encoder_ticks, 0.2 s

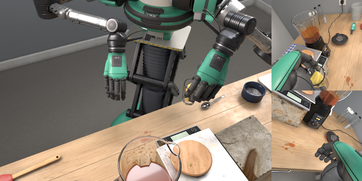R joints 92 36 -88 120 -124 76 -113, 439 1 158, 1 0 -100, 94 34 0, 63, tips 15 8 124, 21 86 125, 4 86 125, -12 87 122, -28 88 109. L joints 50 60 -18 116 74 -88 44, 475 241 280, -1 -34 -94, -100 0 1, 37, tips 15 -20 124, 21 -72 126, 3 -72 126, -12 -65 122, -28 -67 109. Torso joints 322. Camera 1017 274 822, -64 -24 -73, -35 94 0
3100,2462,1049,3412,642,2912,765,63,15,8,124,21,86,125,4,86,125,-12,87,122,-28,88,109,2622,2736,1843,3371,2890,1042,2553,37,15,-20,124,21,-72,126,3,-72,126,-12,-65,122,-28,-67,109,322

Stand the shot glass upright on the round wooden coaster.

3100,2463,1049,3412,643,2911,765,63,15,8,125,21,86,125,4,85,126,-12,87,122,-28,88,110,2700,2676,1783,3258,2818,1036,2533,22,16,-36,121,21,-62,124,4,-64,123,-12,-65,122,-27,-67,109,322
